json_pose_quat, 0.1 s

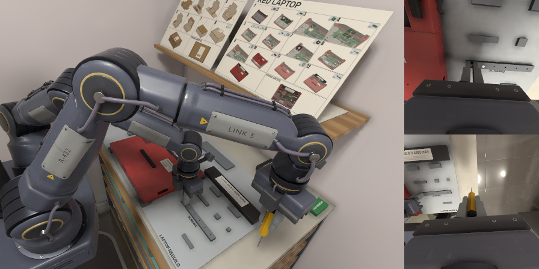R 464 -496 203, 1 0 -100, 1 -100 0, 16. L 422 -232 27, 0 0 -100, 0 -100 0, 5. Base. Camera 134 -632 620, 53 64 -55, 81 -58 10
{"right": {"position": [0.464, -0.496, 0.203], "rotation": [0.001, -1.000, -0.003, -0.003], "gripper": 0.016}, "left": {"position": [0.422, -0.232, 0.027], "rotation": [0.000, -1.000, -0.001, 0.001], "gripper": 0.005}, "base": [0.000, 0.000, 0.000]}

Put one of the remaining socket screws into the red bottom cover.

{"right": {"gripper": 0.000}, "left": {"position": [0.421, -0.231, 0.045], "rotation": [-0.001, -1.000, -0.001, 0.001], "gripper": 0.000}}
